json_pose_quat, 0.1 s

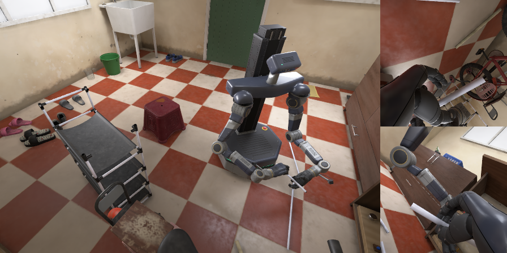R 407 16 327, 5 73 -68, -15 68 72, 7, tips 15 36 124, 24 57 125, 6 58 125, -10 42 56, -22 42 51. L 495 29 329, 3 -95 32, -12 31 94, 54, tips 15 -13 125, 24 -81 126, 6 -82 125, -10 -41 66, -21 -39 60. Base. Camera 959 -793 1392, -72 19 -67, 25 97 1
{"right": {"position": [0.407, 0.016, 0.327], "rotation": [0.053, -0.059, 0.914, 0.398], "gripper": 0.007, "thumb": [0.015, 0.036, 0.124], "index": [0.024, 0.057, 0.125], "middle": [0.006, 0.058, 0.125], "ring": [-0.010, 0.042, 0.056], "little": [-0.022, 0.042, 0.051]}, "left": {"position": [0.495, 0.029, 0.329], "rotation": [0.810, 0.583, -0.025, 0.058], "gripper": 0.054, "thumb": [0.015, -0.013, 0.125], "index": [0.024, -0.081, 0.126], "middle": [0.006, -0.082, 0.125], "ring": [-0.010, -0.041, 0.066], "little": [-0.021, -0.039, 0.060]}, "base": [0.000, 0.000, 0.000]}

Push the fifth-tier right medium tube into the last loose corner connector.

{"right": {"rotation": [0.052, -0.059, 0.914, 0.398], "gripper": 0.000, "thumb": [0.017, 0.056, 0.116], "index": [0.022, 0.046, 0.121], "middle": [0.006, 0.051, 0.121], "ring": [-0.010, 0.043, 0.056], "little": [-0.022, 0.042, 0.050]}, "left": {"position": [0.494, 0.031, 0.331], "rotation": [0.810, 0.581, -0.027, 0.070], "little": [-0.021, -0.039, 0.059]}}
